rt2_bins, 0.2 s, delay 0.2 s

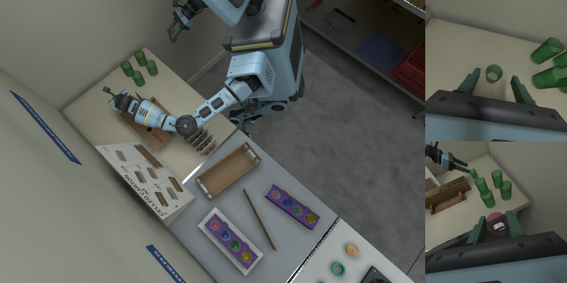R 513 -21 1005, 57 56 -60, 70 -71 0, 43. L 706 374 910, 60 -38 -70, -53 -85 0, 68. Base. Camera 65 859 2054, 8 -31 -95, -97 -24 0

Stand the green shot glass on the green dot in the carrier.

0 128 128 128 128 128 128 174 135 126 122 128 128 128 98 128 128 128
